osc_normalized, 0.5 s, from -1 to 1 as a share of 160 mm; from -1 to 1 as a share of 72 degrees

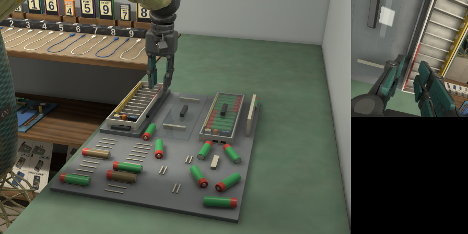R 554 244 78, -5 0 -100, -100 -1 5, 29. Camera 880 -876 541, -22 87 -44, 97 25 1

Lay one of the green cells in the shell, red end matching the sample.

[0.320, -0.596, 0.023, 0.003, -0.007, 0.079, 0.48]
